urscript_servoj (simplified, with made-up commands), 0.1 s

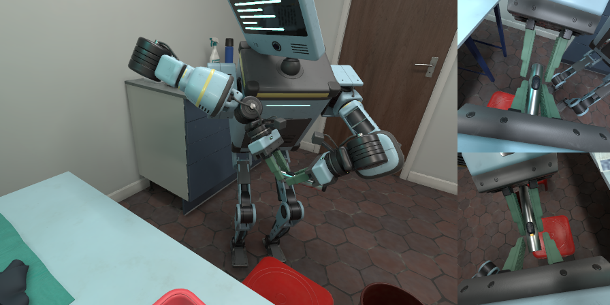R joints -16 136 52 136 68 -36 -124, 463 -98 851, 42 46 -78, 74 -67 0, 34. L joints 101 6 -52 75 -77 97 -65, 485 -73 843, -51 -57 -64, -74 67 0, 23. Torso joints 260. Camera 1066 -348 1222, -89 13 -44, 13 99 3
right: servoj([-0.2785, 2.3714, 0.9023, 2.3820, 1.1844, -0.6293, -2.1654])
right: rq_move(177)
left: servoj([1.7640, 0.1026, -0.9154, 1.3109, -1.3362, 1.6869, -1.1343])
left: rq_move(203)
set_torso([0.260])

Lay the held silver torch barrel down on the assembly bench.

right: rq_move(255)
left: rq_move(255)
